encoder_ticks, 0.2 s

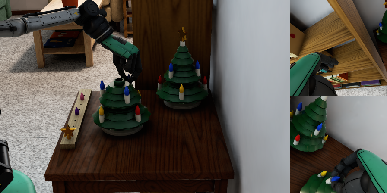R joints 53 81 -49 109 50 -68 63, 523 -429 140, 1 0 -100, 87 -50 1, 4, tips 15 37 124, 24 57 126, 6 54 126, -10 43 56, -22 42 51. L joints 110 11 -79 96 65 -98 80, 490 -84 323, 0 0 -100, -100 0 0, 96, tips 15 12 123, 21 -106 124, 4 -106 125, -13 -107 122, -28 -104 102. Torso joints 222. Camera 169 -1526 605, 31 85 -42, 93 -36 -3
2655,2969,1487,3289,2613,1273,2765,4,15,37,124,24,57,126,6,54,126,-10,43,56,-22,42,51,3294,2173,1152,3135,2786,936,2962,96,15,12,123,21,-106,124,4,-106,125,-13,-107,122,-28,-104,102,222

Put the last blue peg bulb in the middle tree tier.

2655,2968,1487,3289,2612,1274,2765,2,14,37,124,24,57,126,6,54,126,-10,43,56,-21,42,51,3294,2173,1152,3135,2786,936,2962,96,15,12,123,21,-106,124,4,-106,125,-13,-107,122,-28,-104,102,222
